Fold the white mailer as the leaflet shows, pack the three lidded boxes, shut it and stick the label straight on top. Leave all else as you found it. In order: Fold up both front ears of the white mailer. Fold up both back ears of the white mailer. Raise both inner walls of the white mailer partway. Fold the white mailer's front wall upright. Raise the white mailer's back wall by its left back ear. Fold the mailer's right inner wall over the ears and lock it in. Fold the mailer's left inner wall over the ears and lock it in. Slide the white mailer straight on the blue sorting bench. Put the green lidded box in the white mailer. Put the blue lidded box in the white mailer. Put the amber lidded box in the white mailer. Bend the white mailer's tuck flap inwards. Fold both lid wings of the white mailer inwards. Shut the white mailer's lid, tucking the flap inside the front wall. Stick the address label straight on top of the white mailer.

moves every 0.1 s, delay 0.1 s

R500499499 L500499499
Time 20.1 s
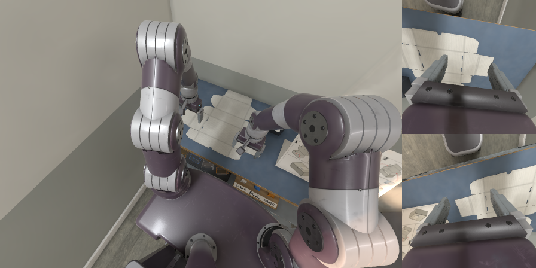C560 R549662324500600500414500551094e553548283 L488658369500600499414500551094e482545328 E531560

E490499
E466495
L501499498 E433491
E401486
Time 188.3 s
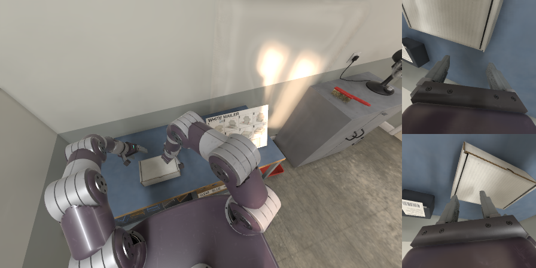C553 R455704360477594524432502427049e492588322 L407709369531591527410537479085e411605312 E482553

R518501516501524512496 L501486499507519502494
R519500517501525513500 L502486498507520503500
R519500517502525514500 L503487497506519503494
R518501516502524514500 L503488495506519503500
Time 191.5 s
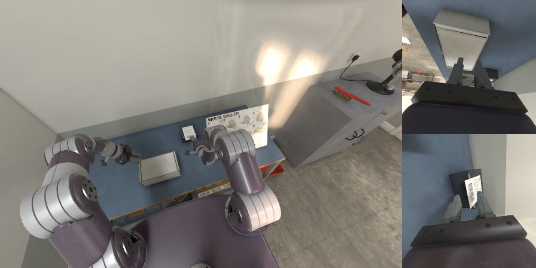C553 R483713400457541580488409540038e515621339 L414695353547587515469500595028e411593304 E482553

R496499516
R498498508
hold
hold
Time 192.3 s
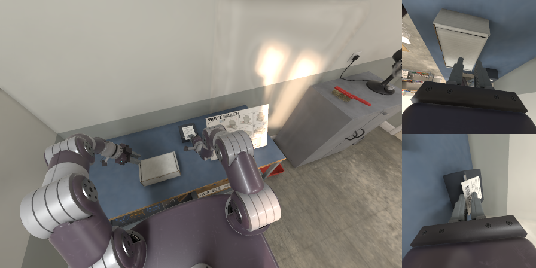C553 R482713406457542579487410541002e514623341 L414695353547587515469500595028e411593304 E482553

R500501502500500500500
hold
hold
hold
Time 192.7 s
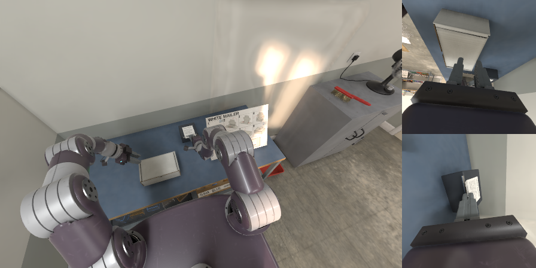C553 R482713406456541580488409540000e514623341 L414695353547587515469500595028e411594304 E482553

R500501501
hold
R499489504
R498468508
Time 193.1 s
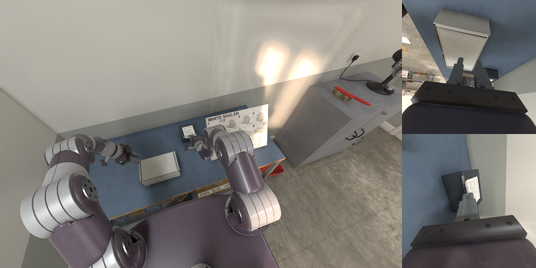C553 R482712407457542579487410541000e514621341 L414695353547587515469500595028e411594304 E482553

R494455503
R489461486
R482472471 L501498498
R474488462
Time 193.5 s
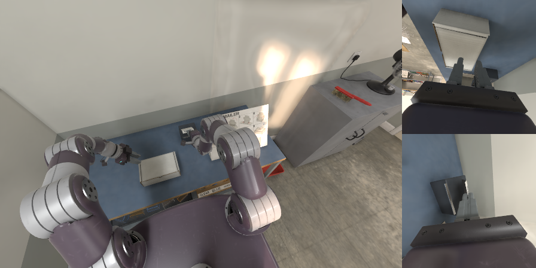C553 R478697404457542580487410541000e512608339 L414695352547587515469500595028e411593303 E482553

R469498458
R468501456
R468500455
R469498456
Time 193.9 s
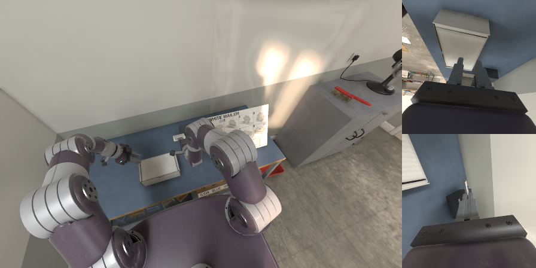C553 R465695386457542580487410541000e501603330 L414695353547587515469500595028e412593304 E482553

R469497456
R469497455500499500500
R470497456
R470497457
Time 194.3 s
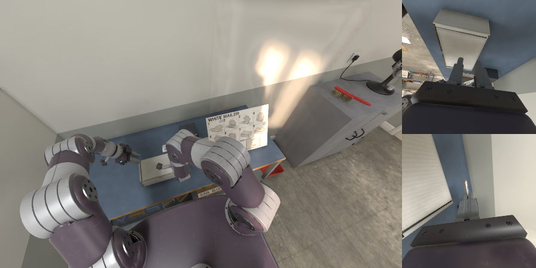C553 R452694367456542580487410541000e487602316 L414695353547587515469500595028e412593304 E482553

R470500458
R471507458
R479508468
R491504485
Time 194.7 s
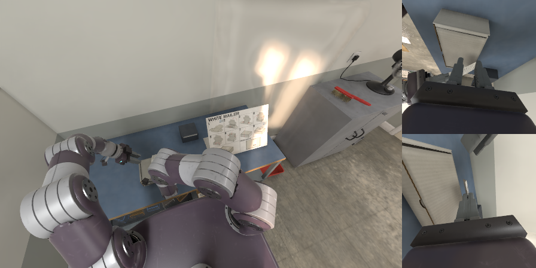C553 R439696349456542580487409540000e477603300 L414695353547587515469500595028e412593304 E482553

R499500497
R501499500
hold
hold
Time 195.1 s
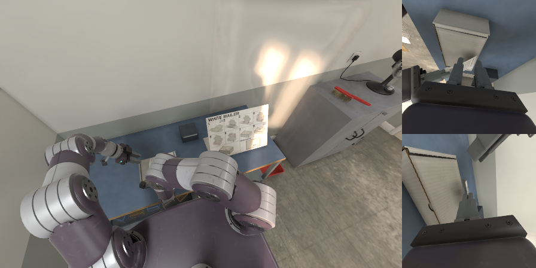C553 R438697347456542580487410541000e475604297 L414695353547587515469500595028e412593304 E482553

R501504500500499501500 L518504503500501501500
R501510501 L535509508
R503516498496500499500 L542515512
R504518493491500497500 L539518512
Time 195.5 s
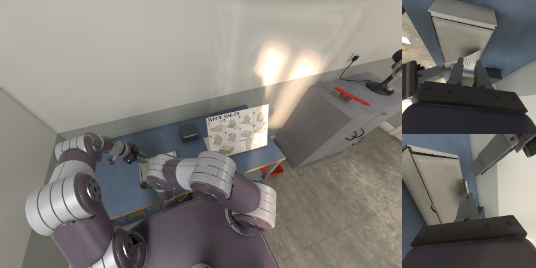C553 R438700348456543579487410541000e475607298 L423698356546588514469500595028e416594306 E482553

R504518491489499497500 L531521509
R503517492490499497500 L521522506
R502515495493500498500 L512518503
R502512497 L505514501
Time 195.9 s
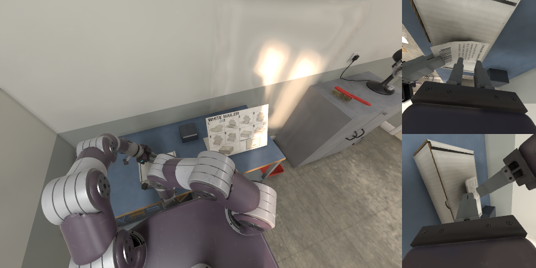C553 R438708344457555572483417554000e474608298 L435708359546588514470501595028e423601310 E482553

L502509500
L502506499
R501499499 L501504499
L501504499
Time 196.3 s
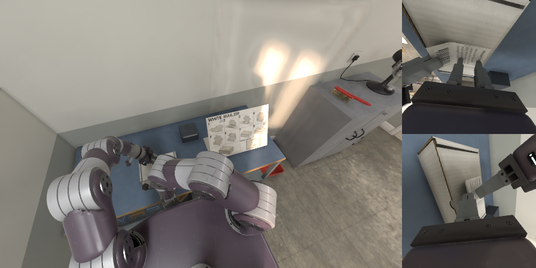C553 R439710344458556571483418555000e474610299 L435712359546588514470500595028e423605311 E482553

L501504500
L501504500
hold
hold
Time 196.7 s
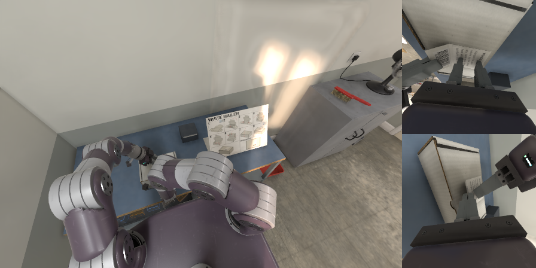C553 R439711344458556571483418555000e474610299 L435713360546587514470500595028e423607312 E482553

R501499500
hold
hold
hold
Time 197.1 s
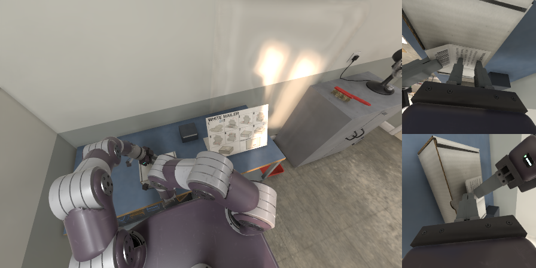C553 R439711344458557571483418555000e474610299 L435713360546587514469500595028e423607312 E482553

R501499500500500500510
R501499500500500500509
hold
hold
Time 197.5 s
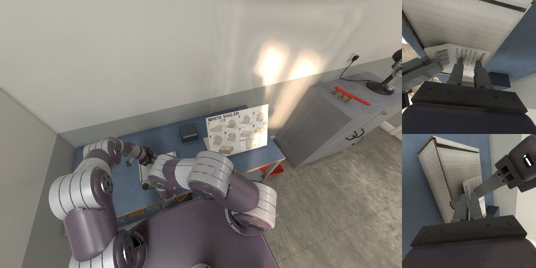C553 R439711344458557571482418555009e474610299 L435713360546587515469500595027e423607312 E482553

R501499499
R506494494499500499500
R512488489497500499500
R523485491494500498500 L502494498
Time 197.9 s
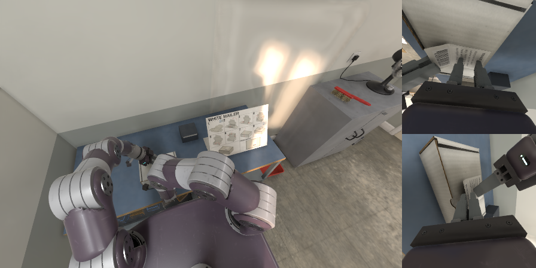C553 R440709343458558570482419556009e474609299 L435713360546587515469500595027e423607312 E482553

R533485498493500498500 L503485495
R541486508492500497500 L507483484
R547488517491501497500 L511488469
R549489525494501498500 L510498471
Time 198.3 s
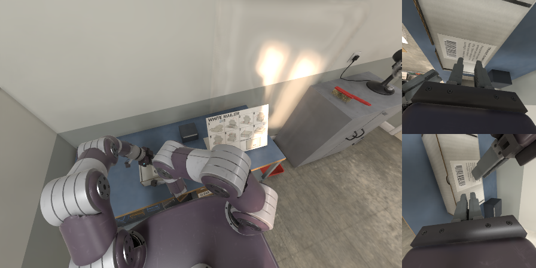C553 R455703343460567563479427565009e481597302 L437708354546588515469500595028e424601309 E482553

R547491530 L507509483
R543493535 L503513493
R537494536 L501510499
R525495525 L500506499
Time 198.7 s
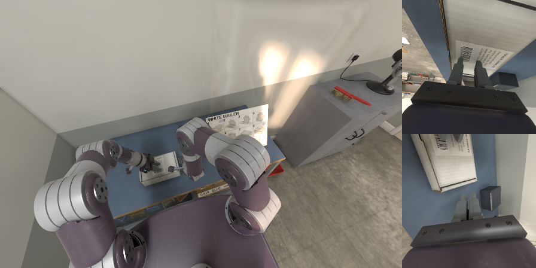C553 R473700357461570560478429567009e496590318 L439711348546588515469500595028e424601307 E482553

R511497508 L500504499
L500504498
L500504498
hold
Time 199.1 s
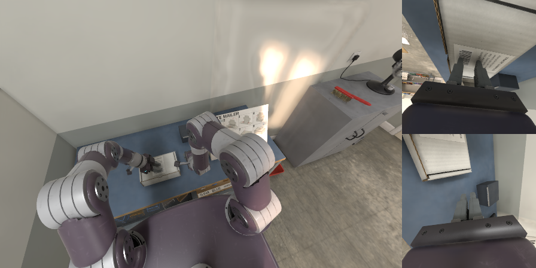C553 R478699361461570561478429567009e502589323 L439713349546587515470500595028e424603307 E482553

hold
hold
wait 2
R499499500
hold
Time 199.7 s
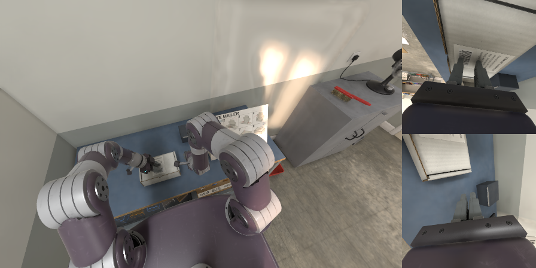C553 R477699362461569561478429567009e502590324 L438713349546587515470499595028e424603307 E482553

hold
R500500499
hold
R500499499500500500510 L500496498
L500479498
R500499499500500500513 L497462499
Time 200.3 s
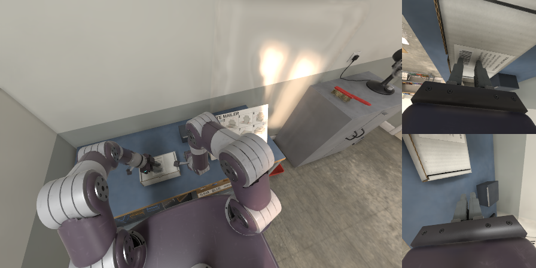C553 R477699362461570561478429567016e502590323 L438713348546587515469500595028e424602307 E482553

L491456497
R501499498500500500511 L482459495
L472466495
R500499500 L472475495
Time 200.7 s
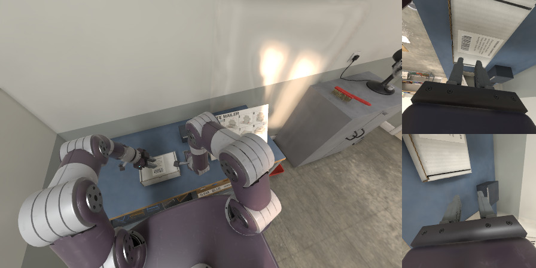C553 R477699361461570560478429567040e502589323 L434696348546588515469499595028e423588302 E482553

L483487497
hold
hold
hold
